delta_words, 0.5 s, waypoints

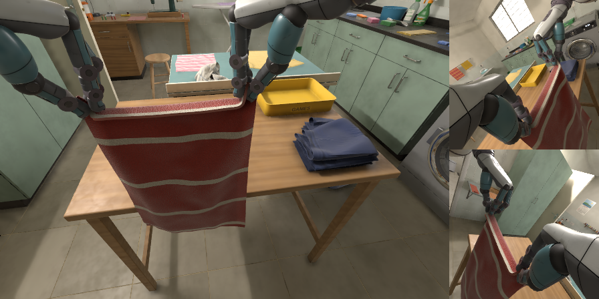R 35 144 314, -19 97 13, -79 -23 56, 0, tips 21 47 154, 31 63 155, 4 59 153. L -200 145 270, 13 97 19, -56 23 -79, 0, tips 18 -44 153, 30 -61 154, 7 -63 155. Base. Head -10 42. Camera 466, 0 67 74, 100 0 0

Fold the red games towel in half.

R left 9 down 9 away 58 tipright 1t505539482i497474487m503490494 L left 10 down 9 away 59 tipleft 1t508461483i498524487m500513492 B500500500 E500500
